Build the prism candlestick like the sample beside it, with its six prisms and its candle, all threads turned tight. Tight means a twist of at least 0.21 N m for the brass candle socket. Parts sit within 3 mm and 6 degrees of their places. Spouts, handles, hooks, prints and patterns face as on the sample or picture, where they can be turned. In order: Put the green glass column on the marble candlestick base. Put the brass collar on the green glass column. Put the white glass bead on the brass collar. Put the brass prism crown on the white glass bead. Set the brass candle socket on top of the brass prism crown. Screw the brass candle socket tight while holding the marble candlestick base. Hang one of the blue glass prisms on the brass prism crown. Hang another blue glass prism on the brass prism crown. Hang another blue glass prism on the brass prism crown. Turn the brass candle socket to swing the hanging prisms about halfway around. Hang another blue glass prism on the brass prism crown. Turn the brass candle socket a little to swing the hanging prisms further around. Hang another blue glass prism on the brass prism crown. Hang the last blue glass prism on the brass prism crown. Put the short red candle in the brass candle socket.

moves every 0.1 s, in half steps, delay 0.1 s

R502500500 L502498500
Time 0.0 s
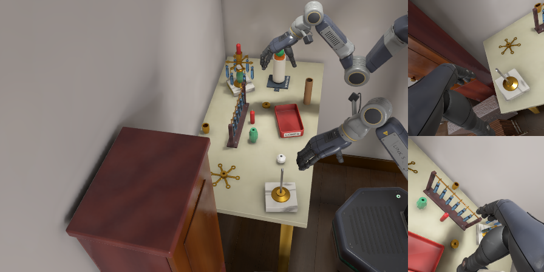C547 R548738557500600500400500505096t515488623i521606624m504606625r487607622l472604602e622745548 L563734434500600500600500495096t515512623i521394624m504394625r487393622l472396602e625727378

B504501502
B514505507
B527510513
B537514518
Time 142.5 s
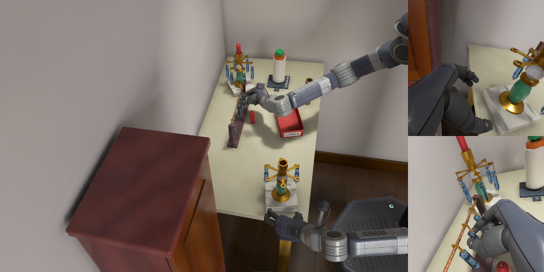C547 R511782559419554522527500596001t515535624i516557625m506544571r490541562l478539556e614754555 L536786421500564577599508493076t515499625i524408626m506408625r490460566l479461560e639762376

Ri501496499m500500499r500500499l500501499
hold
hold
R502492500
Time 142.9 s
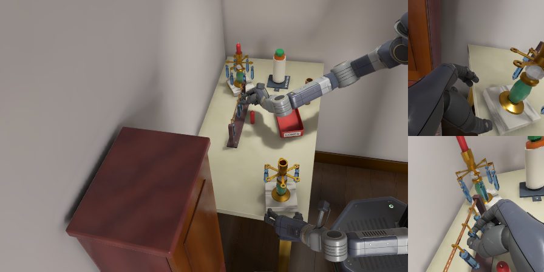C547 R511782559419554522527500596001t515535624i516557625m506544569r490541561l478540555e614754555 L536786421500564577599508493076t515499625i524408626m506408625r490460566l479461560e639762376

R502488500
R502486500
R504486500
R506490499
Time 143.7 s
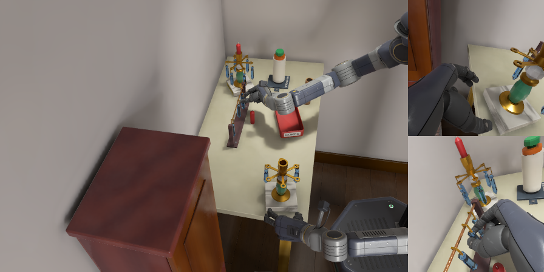C547 R514778558419554522527500596000t515535624i516557625m506544569r490541561l478540555e615754556 L536786421500564577599508493076t515499625i524408626m506408625r490460566l479461560e639762376

R550486487500490496500
R550482485500478496500
R546480484501468494500e568508527
R540482482499466494500e563498530
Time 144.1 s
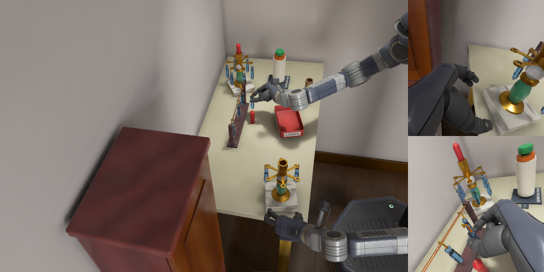C547 R524775555419557512515499599000t515535624i516557625m506544569r490541561l478540555e626757558 L536786421500564577599508493076t515499625i524408626m506408625r490460566l479461560e639762376

R532486477499464494500t502504499m500500499e558494528
R525490470501464494500e550490525
R522490464500464496500e540484526
R520490456500464498500e533480529
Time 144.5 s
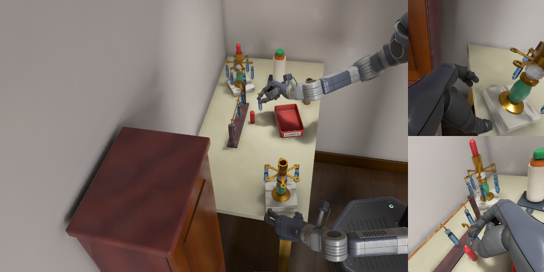C547 R530773548421561490487500599001t516535624i516557625m506544568r490541561l478540555e639756564 L536786421500564577599508493076t515499625i524408626m506408625r490460566l479461560e639762376

R517492451500464498500
R513494447500462500500
R512496443500462500500
R510496441500464500500e501472526
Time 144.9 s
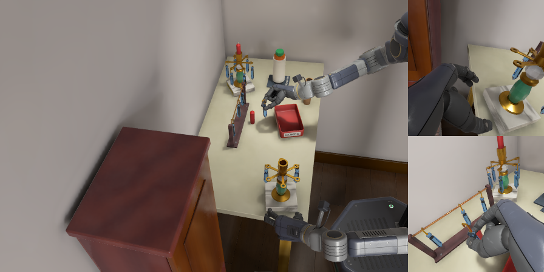C547 R533772538426561471463499593001t516535624i516557625m506544568r490541561l478540555e646752570 L536786421500564577599508493076t515499625i524408626m506408625r490460566l479461560e639762376

R508496438500464502500e493470527
R508496438498464502500e489472525
R506498436498464502500e484472523
R506498436500462502500e478470522
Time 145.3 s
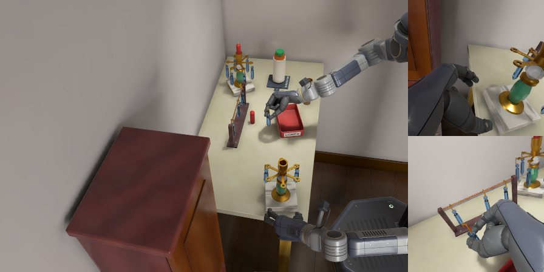C547 R536771521438560449436500577001t516535624i516557625m506544568r490541561l478540555e645746575 L536786421500564577599508493076t515499625i524408626m506408625r490460566l479461560e639762376

R506498436498462500500e472468521
R504498436498464500500e464466519
R504498438498464502500e458464516
R504498438498464502500e452460515
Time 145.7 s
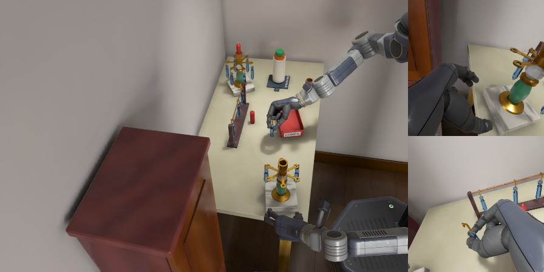C547 R537771508453560435419500558001t516535624i516557625m506544568r490541561l478540555e639739580 L536786421500564577599508493076t515499625i524408626m506408625r490460566l479461560e639762376

R504498438498464502500e447458511
R504498438498464502500e441456506
R504498440496464502500
R504496440496464500500
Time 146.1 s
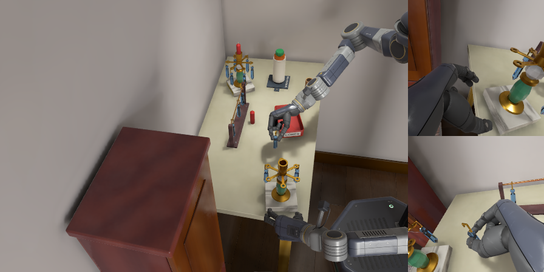C547 R538771492475558422405500530001t516535624i516557625m506544568r490541561l478540555e628730582 L536786421500564577599508493076t515499625i524408626m506408625r490460566l479461560e639762376

R504496438496464500500t500505498i500496499r500500499
R503498432496466502500
R501498430496470502500
R500498438498482500500
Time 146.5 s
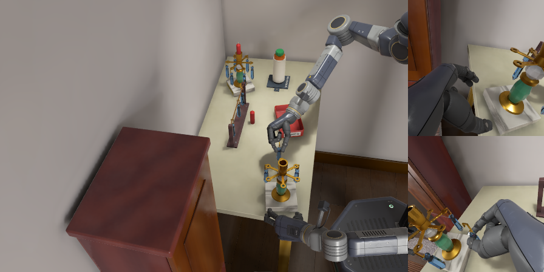C547 R539770479494555417400500507000t516535624i516557626m506544568r490541560l478540555e612720580 L536786421500564577599508493076t515499625i524408626m506408625r490460566l479461560e639762376

R501500452500492500500
R503500474
hold
R502498500
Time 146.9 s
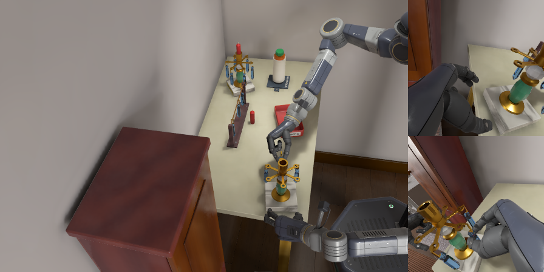C547 R539771468502555416400500497000t516535624i516557626m506544568r490541560l478540555e604719574 L536786421500564577599508493076t515499625i524408626m506408625r490460566l479461560e639762376

hold
R500500498
R501500492500502500500
R502498484500504500500
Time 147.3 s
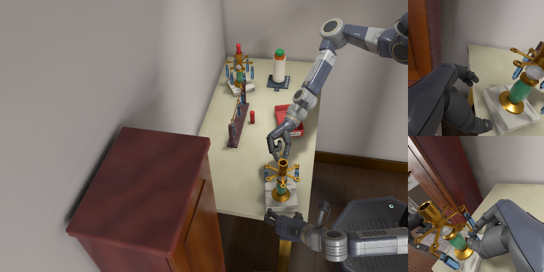C547 R539771468502555416400500498000t516535624i516557626m506544568r490541560l478540555e604719574 L536786421500564577599508493076t515499625i524408626m506408625r490460566l479461560e639762376

R502498482
R502500484
R501504490
R500506498t500504499l501500500
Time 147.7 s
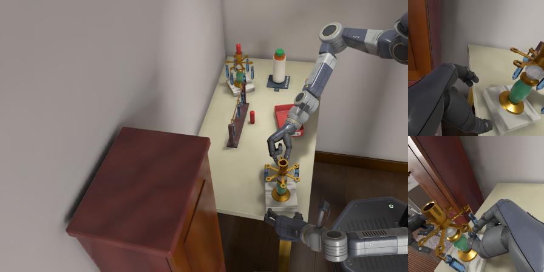C547 R539771464501555416400500499000t516535624i516557626m506544568r490541560l478540555e603722572 L536786421500564577599508493076t515499625i524408626m506408625r490460566l479461560e639762376

R502508500
R504510500
R502508500
R502504502
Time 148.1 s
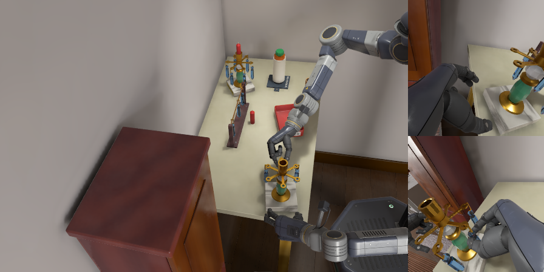C547 R539773464501555416400500499000t515535624i516557625m506544568r490541560l479540555e603725572 L536786421500564577599508493076t515499625i524408626m506408625r490460566l479461560e639762376

R502502500
hold
hold
hold
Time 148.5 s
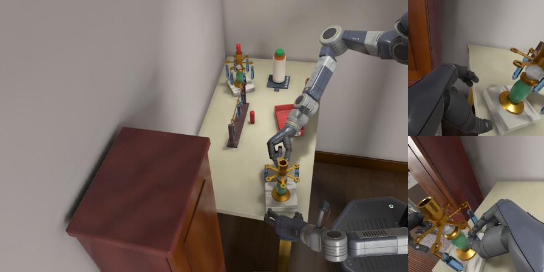C547 R539774464501555416400500499000t515535624i516557625m506544568r490541560l479540555e604725571 L536786421500564577599508493076t515499625i524408626m506408625r490460566l479461560e639762376

Rt500502500i500498500
Rt499500500i500500501
Rt500499500i500501500
Rt500497499i500503499
Rt500496500i499504499
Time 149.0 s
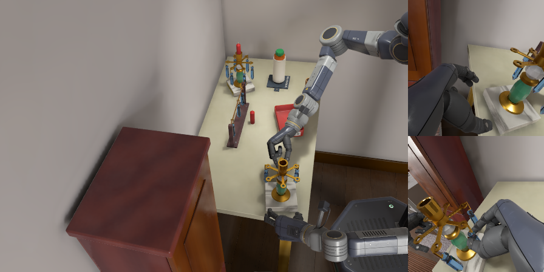C547 R539774464501555416400500499002t515534624i516558626m506544568r490541560l479540555e604725571 L536786421500564577599508493076t515499625i524408626m506408625r490460566l479461560e639762376

Rt500496500i499505500
R502498500t500498500i499504500m500500502r500500502l500500501
Ri500503500r500499503l500499502
Rm500500502r500499504l500499503
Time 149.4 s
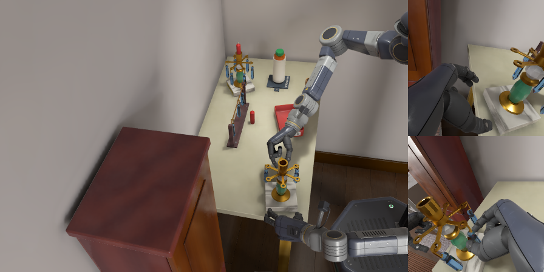C547 R539774464501555416400500499008t515530624i515562625m506544569r490541561l479540556e604725571 L536786421500564577599508493076t515499625i524408626m506408625r490460566l479461560e639762376

Ri500501500m500500502r500500502
Rt500500501m500500502r500500502l500500502
Rm500500502r500500502
Rm500500502
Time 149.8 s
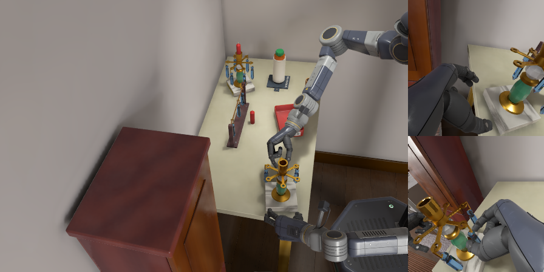C547 R539774464501555416400500499009t515530624i515564625m506544572r490540565l478539559e604725571 L536786421500564577599508493076t515499625i524408626m506408625r490460566l479461560e639762376

Rl501500501
Rm500500502
hold
hold
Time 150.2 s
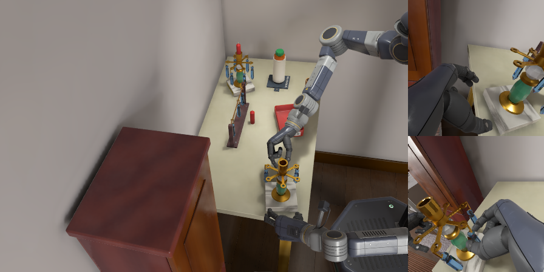C547 R539774464501555416400500499009t515530625i515564625m506544574r490540566l479539560e604725571 L536786421500564577599508493076t515499625i524408626m506408625r490460566l479461560e639762376

hold
hold
R502494518 L507470509492492499500t500494500i500506500m500507500
R504490539 L510438517484486496500t500489500i500510500m500512500e510492481
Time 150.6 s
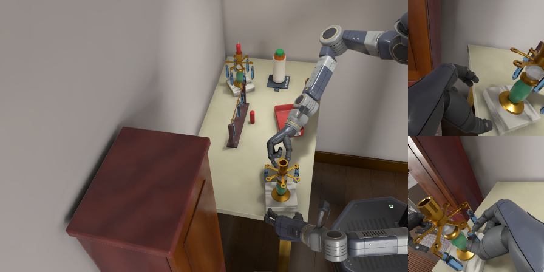C547 R539774464501555416400500499009t515530625i515564625m506544574r490540566l479539560e604725571 L536786421500565576599508493075t515498625i524408626m506408625r490460566l479461560e639762376

R513486552506504501500 L514422523478480494500t500489500i500510500m500512500
R525484557514506499500 L513418527475476491500t500490500i500511500m500511500
R533486551522508498500e513436529 L509420527475474489500t500491500i500504500m500505500
R538488542528508499500 L507428527475474488500t500498500i500505500m500504500
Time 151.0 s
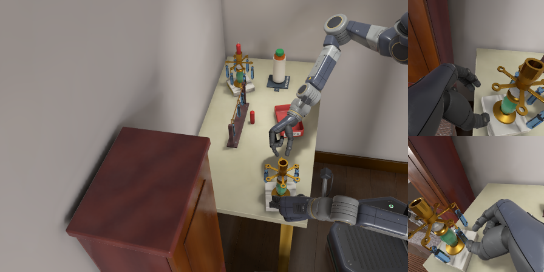C547 R542771476498561421400500503009t515530625i515564625m506544574r490540566l479539560e608718578 L538769426492577563600503508048t515485625i524422626m506423626r490460566l479461560e639759372

R539488534528508499500 L503436526477472488500t500497500
R537490530526508499500 L501444528479472486500t500498499i500503499m500503499l500500499
R530492523520506498500 L503450530479472484500t500492499i500505499m500504499r500500498l500500498
R521494516512504499500 L503456528479470484500t500499500i500501500m500499500r500500501l500499500
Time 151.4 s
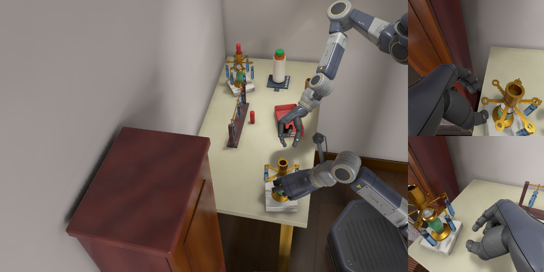C547 R549769484494574433400500509009t515530625i515564625m506544574r490540566l479539560e610705582 L539757431489587548596497527041t515482625i524425626m506426625r490460566l479461560e623751369

R509496509506502501500 L503462528482470482500m500498500r500500501l500500501
R504498502 L503468528484472480500i500498500r500500501l500500501e414438538
L501474528486472481500i500499500e423440545
L499478526486470481500
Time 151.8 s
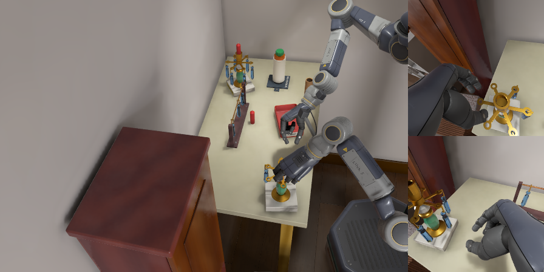C547 R552769486493578438401500511009t515530625i515564625m506544574r490540566l479539560e611702582 L539748438493595531585489551040t515480624i524426625m506425625r490460566l479461560e602738375

L501484526486470481500e440450556
L499488528488472479500e447440551
L497490528490472479500e454426542
L495494526490472479500e460414534
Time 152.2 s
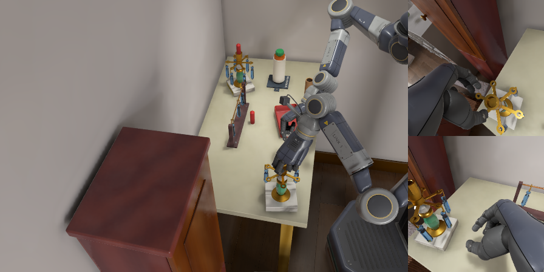C547 R552769486493578438401500511009t515530625i515564625m506544574r490540566l479539560e610702582 L539745444503598521569483570040t515480625i524426625m506425625r490460566l479461560e588725387

L496496522492476483500e469420533
L496498516495480487500e482444524
L499498508499488492500e490470517
hold
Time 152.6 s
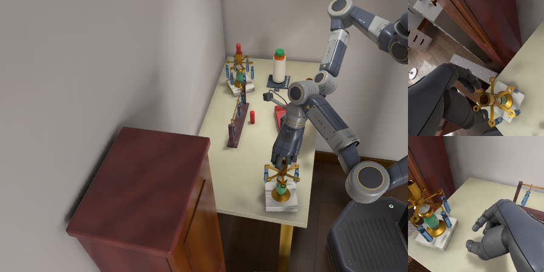C547 R552769486493578438401500511009t515530625i515564625m506544574r490540566l479539560e611702582 L538744448511598517553480582040t515480625i524426625m506425625r490460566l479461560e581709394

hold
hold
L502500498
L502500498
hold
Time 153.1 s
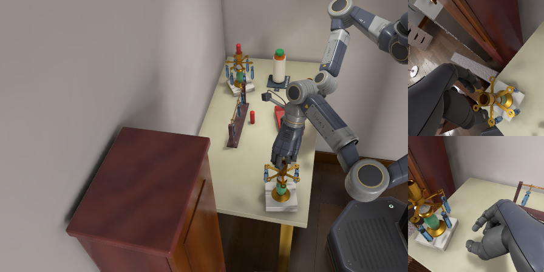C547 R552769486493578438401500510009t515530625i515564625m506544574r490540566l479539560e611702582 L538744448511598517553479582040t515480625i524426625m506425625r490460566l479461560e581708395

L502500496
hold
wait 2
L502518498e500496496
L502536498e503496488
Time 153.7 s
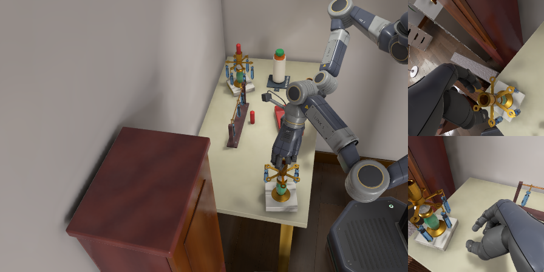C547 R552769486493578438401500510009t515530625i515564625m506544574r490540566l479539560e611702582 L538744448511598517553479582040t515480625i524426625m506425625r490460566l479461560e581708394

L502536498e503496488
L502530498e501490492
L502516498e501490494
hold
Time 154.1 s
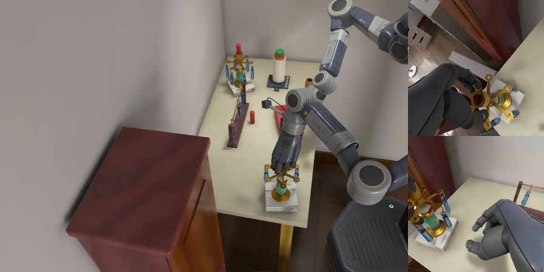C547 R552769486493578438401500511009t515530625i515564625m506544574r490540566l479539560e611702582 L538752448511598517553479582040t515480625i524426625m506425625r490460566l479461560e582707392

L502498498
hold
Lt500495500i500504500m500503501
Lt500489500i500512500m500511501
Lm500512500
